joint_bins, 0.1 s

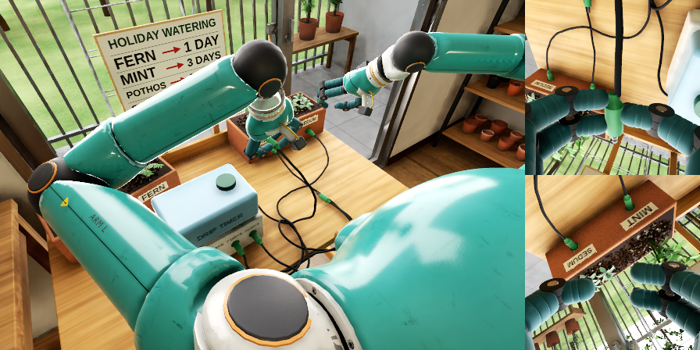R joints 79 79 -49 130 63 -69 5, 520 -178 222, 63 24 -74, 18 88 44, 26, tips 0 -22 130, 12 22 131, -12 21 131. L joints 90 50 -43 130 78 -97 15, 413 39 244, 36 -28 -89, -12 93 -35, 8, tips 0 14 129, 12 -11 130, -12 -10 130. Torso joints 446. Base. Camera -5 259 616, 65 -30 -70, -44 -90 -2

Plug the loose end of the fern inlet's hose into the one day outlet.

128 128 128 128 128 128 128 53 128 128 128 128 128 128 128 128 128 128 128 128 128 128 128 128 0 128 128 128 128 128 128 128 128 128 128 122 133 136
